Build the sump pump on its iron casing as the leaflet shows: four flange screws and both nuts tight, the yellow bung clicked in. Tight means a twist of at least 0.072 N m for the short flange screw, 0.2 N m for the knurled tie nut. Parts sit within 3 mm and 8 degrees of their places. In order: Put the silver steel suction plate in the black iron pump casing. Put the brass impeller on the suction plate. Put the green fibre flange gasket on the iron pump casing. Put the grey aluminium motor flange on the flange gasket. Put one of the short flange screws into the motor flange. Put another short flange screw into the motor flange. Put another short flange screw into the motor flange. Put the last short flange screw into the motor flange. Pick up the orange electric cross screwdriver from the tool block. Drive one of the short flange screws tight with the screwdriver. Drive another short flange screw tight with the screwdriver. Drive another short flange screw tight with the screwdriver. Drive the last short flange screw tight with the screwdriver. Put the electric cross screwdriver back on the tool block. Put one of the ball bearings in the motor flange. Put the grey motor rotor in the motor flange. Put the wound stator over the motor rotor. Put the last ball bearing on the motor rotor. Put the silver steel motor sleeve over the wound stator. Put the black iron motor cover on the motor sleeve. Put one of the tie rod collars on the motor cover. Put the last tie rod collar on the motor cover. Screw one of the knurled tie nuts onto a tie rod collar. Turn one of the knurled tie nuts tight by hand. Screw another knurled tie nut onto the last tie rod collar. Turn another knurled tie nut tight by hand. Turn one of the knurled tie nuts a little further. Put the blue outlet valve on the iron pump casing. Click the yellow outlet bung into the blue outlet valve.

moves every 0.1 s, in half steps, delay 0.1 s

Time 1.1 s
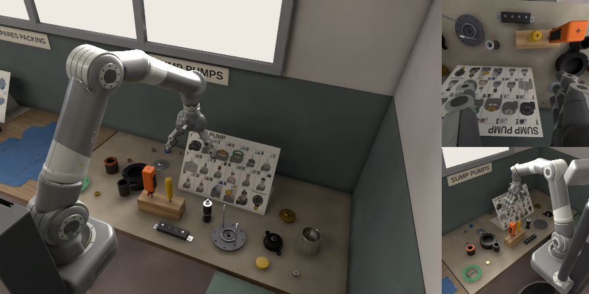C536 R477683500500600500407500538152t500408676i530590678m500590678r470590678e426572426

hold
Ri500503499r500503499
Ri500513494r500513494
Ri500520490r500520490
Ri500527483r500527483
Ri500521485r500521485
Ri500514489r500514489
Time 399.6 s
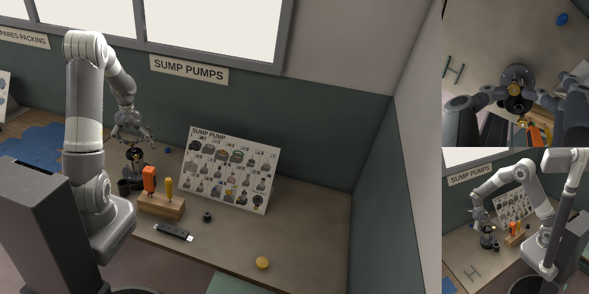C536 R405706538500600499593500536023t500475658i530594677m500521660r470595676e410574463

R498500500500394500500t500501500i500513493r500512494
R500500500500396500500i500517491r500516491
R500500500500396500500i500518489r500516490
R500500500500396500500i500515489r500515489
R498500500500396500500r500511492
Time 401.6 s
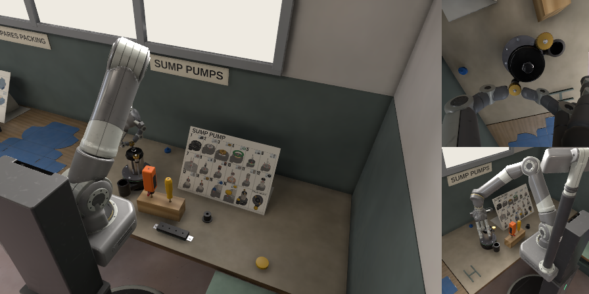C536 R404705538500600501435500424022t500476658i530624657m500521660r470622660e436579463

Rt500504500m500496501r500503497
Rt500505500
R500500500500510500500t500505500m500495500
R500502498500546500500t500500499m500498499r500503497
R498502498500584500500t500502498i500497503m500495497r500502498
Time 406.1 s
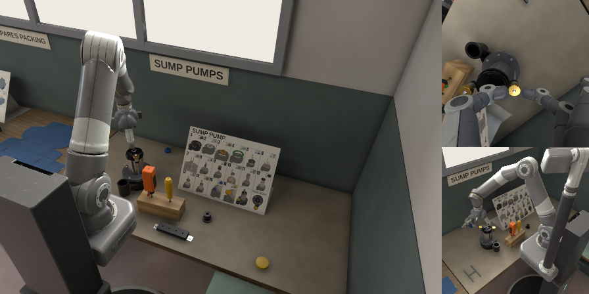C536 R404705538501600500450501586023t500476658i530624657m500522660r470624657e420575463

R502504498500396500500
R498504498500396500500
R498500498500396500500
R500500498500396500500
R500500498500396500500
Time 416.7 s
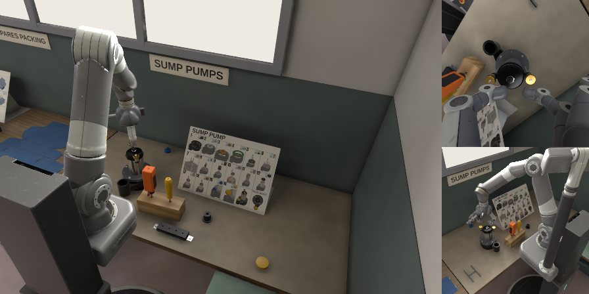C536 R410695527500600500479500598025t500475658i530624658m500523660r470625657e418566447

R520504449500550502500
R516512458500540502500
R511518474498528500500
R505520487498514500500
R501516496500506500500
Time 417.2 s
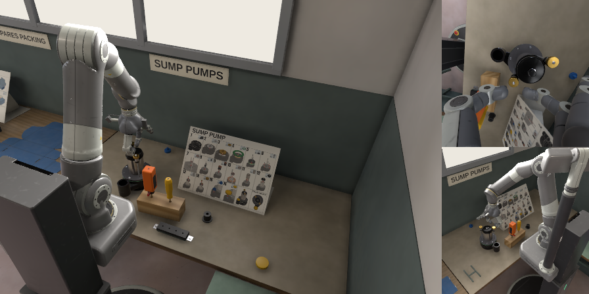C536 R415698516500600500518500598025t500475658i530624658m500523660r470625657e416564441

hold
hold
R500500500
hold
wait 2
R500512502
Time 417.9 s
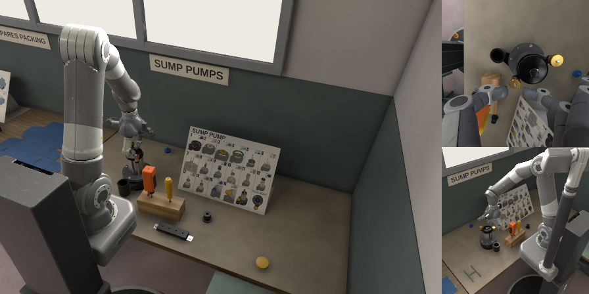C536 R415700515500600500520500598025t500475658i530624658m500523660r470625657e416564442

R500522502498498500500
R500524502
R500520502
R500512500
hold
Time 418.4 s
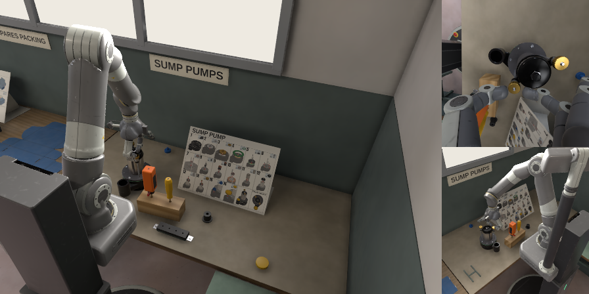C536 R415705516500600499519501598025t500475658i530624658m500523660r470625657e418566446

hold
hold
Rt500505500m500495500
R500500500500502500500
R500500500500504500500m500495500
R502500500t500499500m500495500
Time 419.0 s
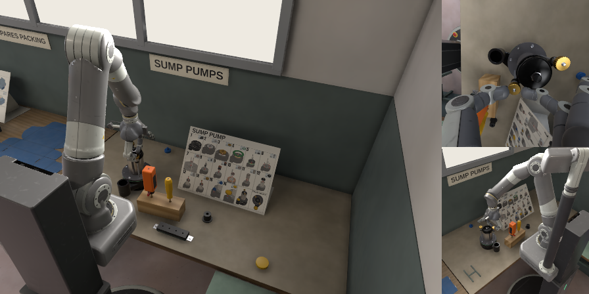C536 R415705516500600499520501598018t500477658i530624658m500519660r470625657e417566446

R502500500500502500500m500498500
R500500500500510500500t500507495i500499501m500488493r500497503
R500500500500540500500t500516491i500495504m500477485r500493506
R500500498500572500500t500522487i500492507m500468477r500493506
R500500498500590500500t500521487i500492506r500492506
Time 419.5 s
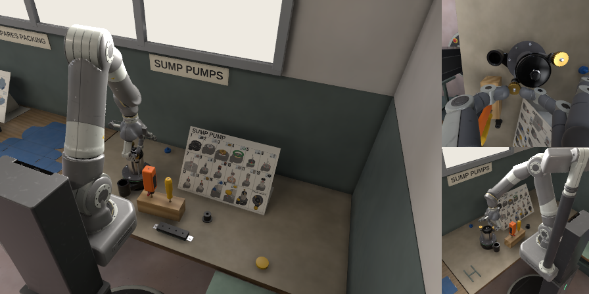C536 R415705516500600499541501591017t500477658i530621661m500518661r470620661e416566446

R500500498500596498500t500523486i500492506m500466476r500492506
R500500498500596498500i500492506r500492506
R500502498500596500500t500522486i500492505r500492505
R500502500500598500500i500492505m500466475r500492505
R500502498500598500500r500493504
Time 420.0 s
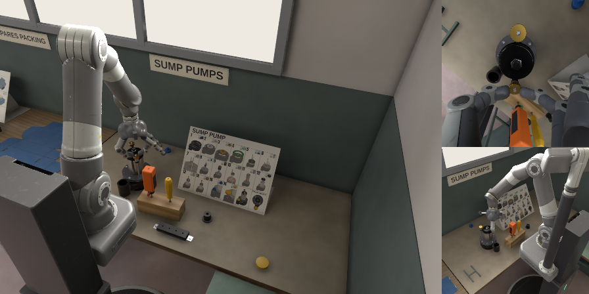C536 R415705515499600500597501523017t500478659i530608670m500518661r470608670e412565446

R500502498500598500500i500494503r500492504
R500502500500592500500
R500502500500558500500i500495503r500494503
Ri500495502r500494503
R498502498498506500500
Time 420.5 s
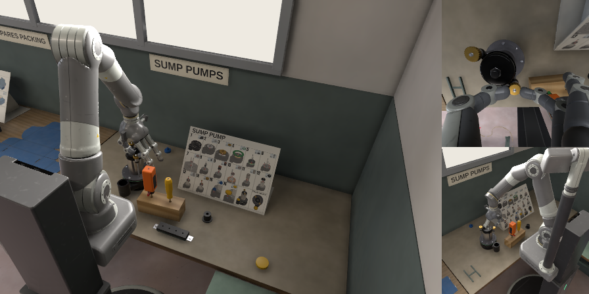C536 R415705515499600500589501454017t500478659i530600674m500518661r470598675e410565446

hold
Ri500497501r500499500
Rt500517490i500498501m500473483
R498500500500500498500t500506497i500500501m500490495
R498500500500498498500t500499500i500502499m500501500r500501500
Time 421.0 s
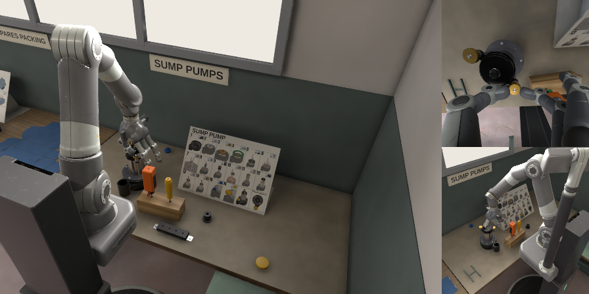C536 R415705515500600500588500453017t500478659i530596676m500518661r470594676e409565446

Rt500498500i500501499m500502500
R500500500500490500500t500496500m500504500
R500500500500458500500t500495500m500505500
R502500500500426500500t500497499i500513493r500514492
R502500500500410500500t500500499i500520488m500502499r500520488
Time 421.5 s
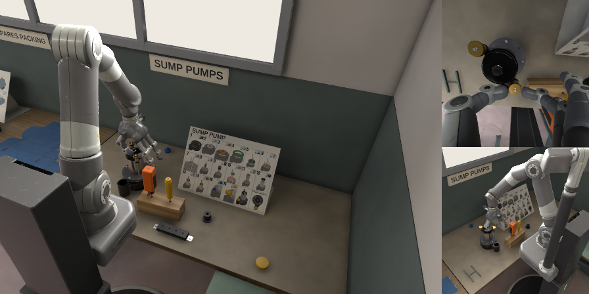C536 R415705515500600500599500483026t500474659i530599674m500523661r470598675e410565446

R500498502500404502500i500519488m500500499r500520487
R500498502500404502500i500515489r500515489
R500500502500404500500r500511492
R500500500500404500500i500506495
R500500500500406500500i500504497r500503497
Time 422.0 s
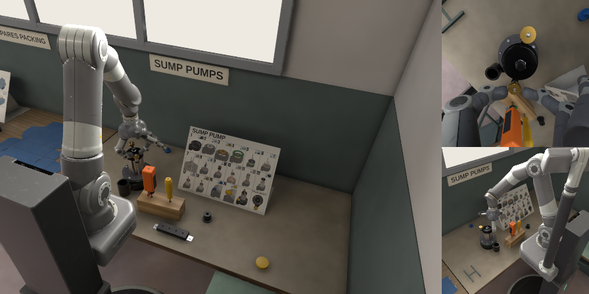C536 R415705516500600499572500569025t500474658i530622659m500523660r470624658e414566446

R500500500500406500500r500501499
R500500500500412500500e521502498
R500500500500446500500
hold
hold
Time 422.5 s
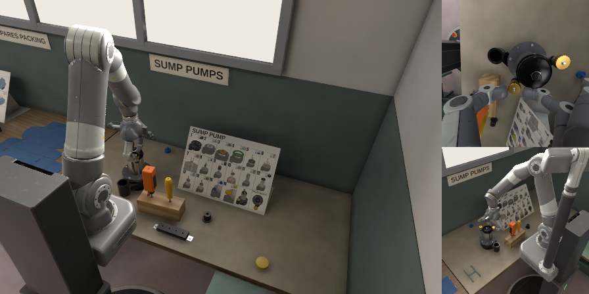C536 R415705516501600500519500598025t500474658i530625657m500523660r470625657e418566446

hold
Rt500504500m500496500
Rt500505500m500495500
R500500500500502500500m500495500
R500500500500504500500t500499500m500495500
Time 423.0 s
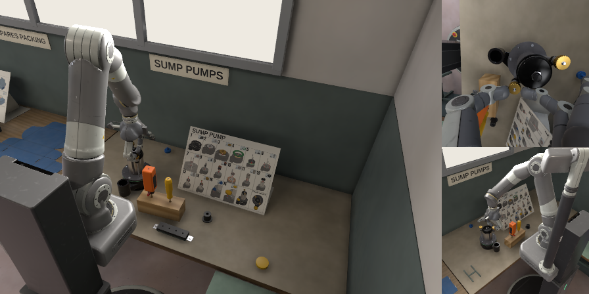C536 R415705516500600499520500598018t500477658i530625657m500519660r470625657e417566446

Rm500495500
R500502502500508500500t500507496i500497503m500488493r500497503
R500502500500540500500t500516491i500493506m500478485r500493506
R500502498500574500500t500522487i500493506m500469477r500493506
R500500498500590500500i500492506r500492506
